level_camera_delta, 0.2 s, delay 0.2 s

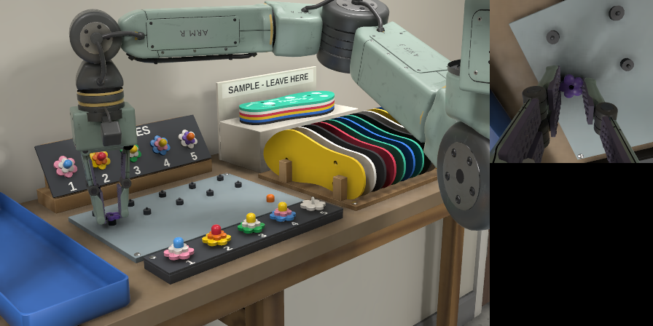R -205 328 879, 0 100 0, 94 0 34, 21. Base. Camera 357, -1 29 96, 100 3 0

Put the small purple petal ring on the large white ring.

R547473505500499500494 B500500500
